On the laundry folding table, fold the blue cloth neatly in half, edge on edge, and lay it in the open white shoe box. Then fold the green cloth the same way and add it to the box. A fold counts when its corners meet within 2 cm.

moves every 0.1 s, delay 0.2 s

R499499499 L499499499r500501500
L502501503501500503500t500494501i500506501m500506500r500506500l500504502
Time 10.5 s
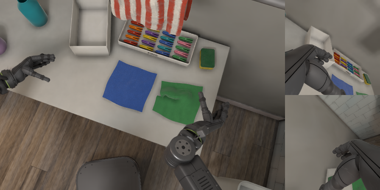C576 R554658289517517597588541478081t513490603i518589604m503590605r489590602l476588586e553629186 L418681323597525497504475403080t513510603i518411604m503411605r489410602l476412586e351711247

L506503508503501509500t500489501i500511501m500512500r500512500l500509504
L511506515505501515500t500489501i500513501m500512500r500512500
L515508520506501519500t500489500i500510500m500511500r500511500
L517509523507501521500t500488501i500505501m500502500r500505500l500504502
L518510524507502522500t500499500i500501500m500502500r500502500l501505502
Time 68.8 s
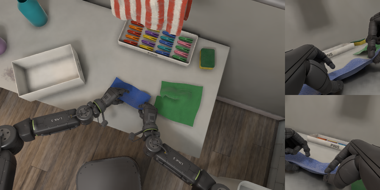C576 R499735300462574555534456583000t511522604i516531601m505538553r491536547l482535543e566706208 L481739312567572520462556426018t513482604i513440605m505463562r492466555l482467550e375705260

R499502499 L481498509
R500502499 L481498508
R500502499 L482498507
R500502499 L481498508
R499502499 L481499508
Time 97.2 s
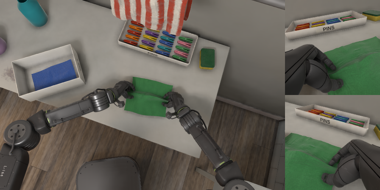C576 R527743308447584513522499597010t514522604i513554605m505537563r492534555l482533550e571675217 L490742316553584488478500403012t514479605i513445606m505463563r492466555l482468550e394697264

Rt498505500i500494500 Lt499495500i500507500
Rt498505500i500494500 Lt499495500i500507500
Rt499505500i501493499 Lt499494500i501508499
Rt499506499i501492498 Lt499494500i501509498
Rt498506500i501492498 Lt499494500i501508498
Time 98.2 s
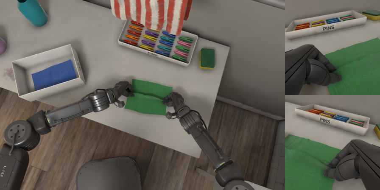C576 R527742307447584513522500597000t515530606i514544606m505537563r492534555l482533550e571674217 L489742316553584488478500403000t515469606i514457606m505463563r492466555l482468550e394697264

Rt501531486i506472484 Lm500500497l501500498
Rt501530486m500500497r500500498l501500498 Lm500500497r500500498l501500498
Rm500500497r500500498 Lr500500498
Rr500500498l501500498 Lm500500497r500500498l500500498
Rm500500497r500500498l500500498 Lr500500498l500500498
Rr500500498 Lm500500497r500500498
Rm500500497r500500498l500500498 Lr500500498l500499498
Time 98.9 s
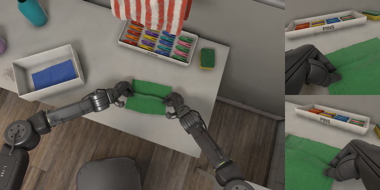C576 R527743307447584513522500597000t515531605i514543605m505537557r492534551l483533546e571675217 L490743316553584488478500403000t515469605i514457605m505463557r492466551l483467546e394697264

Rr500501498 Lm500500498r500499498
R499501500t501528487i506473485m500500498l500501498 L499501500t501472487i505526485m500499498
R499494499t500526488i505474486m500501498 L499494500t501474488i505525487l500499499
R499486499t500525489i505476487r500501499 L499486499t501476489i505523488r500499499
R499476499t500524490i504477488l500501499 L498476499t500477490i504522489
R497467498502500499500t499517494i503483493 L497468497502500500500t500483494i503516493l500499499e493481504
R495459498504499498500t498511496i502488495r499501499 L495460496505500500500t499488496i502511496r499499499
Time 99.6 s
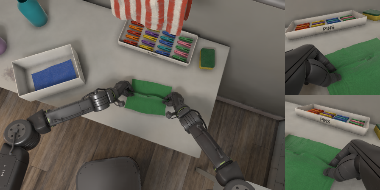C576 R527742308447584512522500597000t515531605i514543605m505538553r492535548l482534543e571674216 L490742316553584488478500402000t515469605i514457605m505462553r492465548l482466543e394696265

R493452499507499497500 L494453496508499500500
R491447500509498496500e500487488 L492448497510498500500t499488496
R488444502511498496500l500500501e501490486 L489444498511497500500t499488496
R482444503511497496500 L482443499511497500500l500500501
R475446506509496497500 L474444500510496500500e477472501
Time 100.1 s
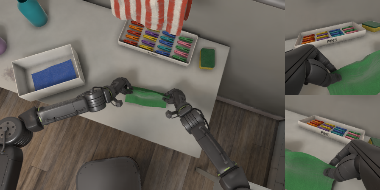C576 R525726308449585517521493597000t515531605i514544606m505538553r491536547l482535542e571667212 L488726316553585494479506402000t515469605i514457605m505462553r491464547l482465542e389688266

R464449510507494498500m500500501 L464448501508494500500e469473498
R455452513506493498500t499513496i503486495 L455453502506493500500t499486495i502513495e464475496
R448455515505492499500t499515495i503484494 L449456503504492501500t499484494i502515494
R445457515504492499500t499516494i501482492 L445459504504492501500t500482494i503516493
R443462516504492499500t501517493i498483492m500500499 L443462505503492501500t500480493i503518492l501500500
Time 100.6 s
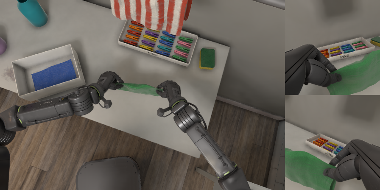C576 R515705312452584524515481597000t515531605i516544606m505538553r491536547l481535543e571669214 L478705317553585509485519403000t515469605i514457605m505462553r491464547l481465543e379678266

R441467517503493499500t503519492i501480490 L440467506503493501500t500479491i503520490e459483485
R437475520503492499500t504520492i503479490 L437475508502493500500e457488482
R434483522502491499500t504514495i503484493 L435484510501492501500e458491480
R431491523502491499500t503510497i501489496e454523564 L433492511500492501500e459497479
R430498524501491499500t504512497i502487495e450517558 L432498512500492501500t500484495i503515494e462501476
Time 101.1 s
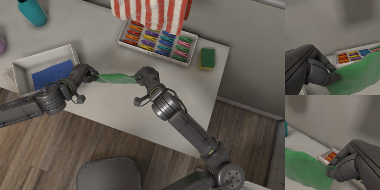C576 R493691319451584522504477597000t510532604i515543606m505538553r491536547l481535543e564685236 L455691320551584518495524403000t514469605i514457605m505462553r491464547l482465543e362671261

R429500524501492499500t504513496i503485494e448512553 L432501512500493501500t499489496i502510496e463503476
R429502524501492500500t504515495i503483493 L432502512500493501500e464505475
R430503524501492500500t504517494i503482492 L432503512500493501500e469504476
R430503524501492500500t505519493i504480491 L432503512500493501500t499487496i502510496e470505475
R431503524501492499500t505520492i504479490 L433503512500493501500i501510496e474502476
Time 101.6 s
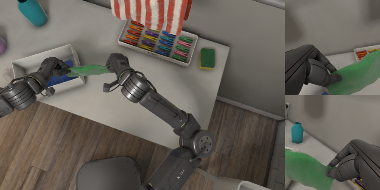C576 R466689330450585517492476597000t510532605i514543605m505538553r491536547l481535543e545692260 L429689326548585523505524403000t515470605i514458605m505462553r491464547l482465543e346671253

R431503524501492499500 L433502512500493501500
R430504524501492499500 L433502512500492501500m500500501r500500501
R431503525501492500500 L433502512500492501500t499485496i502511496
R433503524501492500500 L435502512500493501500
R437503523501493500500 L438502512500493501500
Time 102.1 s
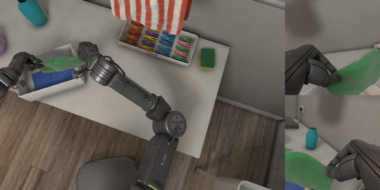C576 R438690340449585511480476595000t510532605i514543605m505538553r491536547l481535543e522692274 L402690332544585528514524404000t514471605i514459605m505462553r491464547l482465543e334672243

R449503519501494500500 L449501509500494501500m500500499r500500499
R462502514501496500500 L462501507t500484494i503514494
R478502508 L477500503500497501500t500483494i503516494
R491501504 L490500501t499487496i502511496
Rt504517494i503482492 Le500498500
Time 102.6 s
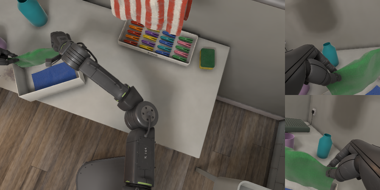C576 R414691349449586506470476593000t510532605i514543605m505538553r491536547l481535543e498688280 L379691338541586531522524406000t514469606i514457605m505462553r491464547l482465543e329673237

Rt504512496i502487495l500500499
Rt504510497i502489496
Rl501500500 Lm500500501
Rm500500501
hold
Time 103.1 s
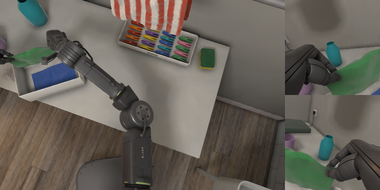C576 R412692350449586506470476592000t510532605i515543605m505538553r491536547l481535542e495687280 L376692338540586532524524406000t514469606i514457605m505462553r491464547l482465543e328673236

hold
hold
hold
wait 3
R501508500500499499500 L501508500500501501500
R500518502501498498500 L500518502500502502500
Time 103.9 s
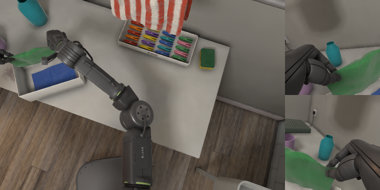C576 R412692350449586506470476592000t510532605i516543606m505538553r491536547l482535543e496687280 L376692338540586532524524406000t514469606i514457605m505462554r491464547l482465543e328673236

R499531503502496496500 L500531504499504504500
R498540505502495494500 L499540505499505506500
R498544505503494492500 L500544506498506509500
R497544505503493490500 L501545506497507511500e508510510
R497544504504492487500 L501543506496508513500i502512495
